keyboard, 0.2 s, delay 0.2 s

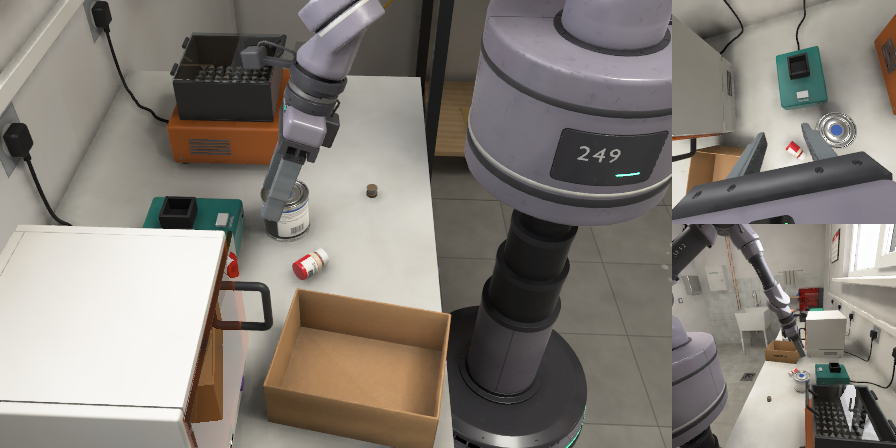R -85 579 662, -35 93 -13, -6 12 99, 59. Camera 725, 0 69 72, 100 0 0

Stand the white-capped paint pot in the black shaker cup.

> d1 z5
